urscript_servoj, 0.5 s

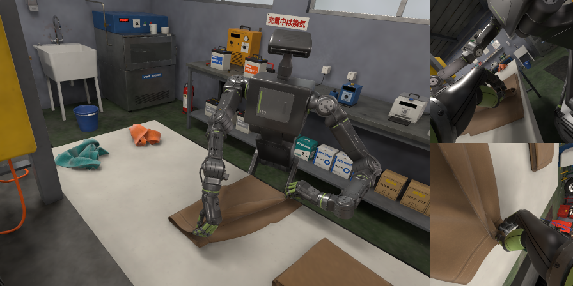R joints 73 -8 -61 21 51 -57 -59, 695 -43 841, 34 -48 -81, 29 87 -40, 0, tips 19 44 122, 22 60 126, 4 57 125, -13 52 122, -28 54 109. L joints 15 48 -25 89 128 -90 -95, 329 194 845, -18 -63 -75, 21 72 -66, 0, tips 15 -48 121, 22 -59 126, 5 -58 125, -12 -53 121, -28 -54 109. Torso joints 408. Base. Camera 1293 271 1549, -80 -37 -47, -46 88 8
servoj([1.2797, -0.1431, -1.0659, 0.3585, 0.8851, -0.9956, -1.0265]) # right
rq_move(255) # right
set_thumb([0.019, 0.044, 0.122]) # right
set_index([0.022, 0.060, 0.126]) # right
set_middle([0.004, 0.057, 0.125]) # right
set_ring([-0.013, 0.052, 0.122]) # right
set_little([-0.028, 0.054, 0.109]) # right
servoj([0.2616, 0.8373, -0.4292, 1.5488, 2.2300, -1.5729, -1.6553]) # left
rq_move(255) # left
set_thumb([0.015, -0.048, 0.121]) # left
set_index([0.022, -0.059, 0.126]) # left
set_middle([0.005, -0.058, 0.125]) # left
set_ring([-0.012, -0.053, 0.121]) # left
set_little([-0.028, -0.054, 0.109]) # left
set_torso([0.408])
set_base([0.000, 0.000, 0.0000])

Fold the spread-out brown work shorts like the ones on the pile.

servoj([1.2772, -0.0627, -1.2065, 0.5032, 0.9871, -1.0132, -0.9586]) # right
set_thumb([0.021, 0.080, 0.099]) # right
set_index([0.019, 0.032, 0.113]) # right
set_middle([0.004, 0.046, 0.119]) # right
servoj([0.2127, 0.8456, -0.4182, 1.6155, 2.2259, -1.5184, -1.6406]) # left
set_thumb([0.021, -0.079, 0.100]) # left
set_index([0.019, -0.033, 0.114]) # left
set_middle([0.005, -0.045, 0.119]) # left
set_ring([-0.012, -0.052, 0.121]) # left
set_base([0.006, 0.016, -0.0163])
